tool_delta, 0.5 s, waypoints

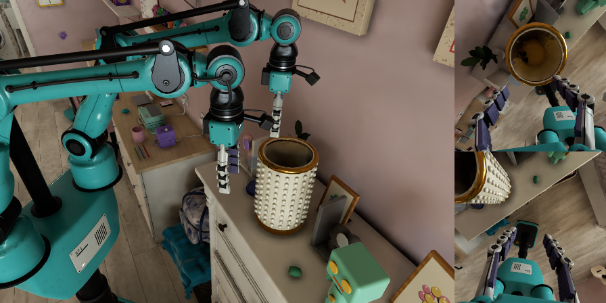R 4 464 537, 3 100 -1, -30 0 -95, 60. L 133 443 733, 0 100 0, -19 0 -98, 94. Camera 779, 0 59 81, 100 0 0

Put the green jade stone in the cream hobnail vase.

R596495615500496500500 L384428489500500500522
